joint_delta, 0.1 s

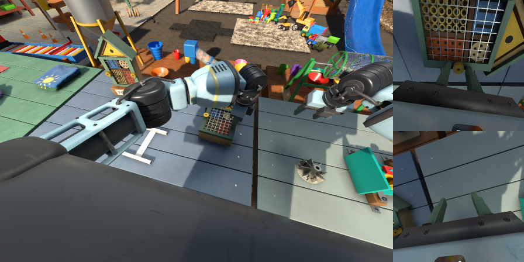R joints 103 47 -75 88 -114 79 43, 635 -312 138, 35 -3 -94, -6 -100 1, 59. L joints 104 -5 -82 54 -106 89 135, 571 -53 78, 0 -1 -100, 98 -22 0, 34. Torso joints 399. Base. Head 15 56. Camera 185 19 531, 54 15 -83, 26 -97 0

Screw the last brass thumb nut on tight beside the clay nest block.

L501499497502497502503469 B500500500 E500500
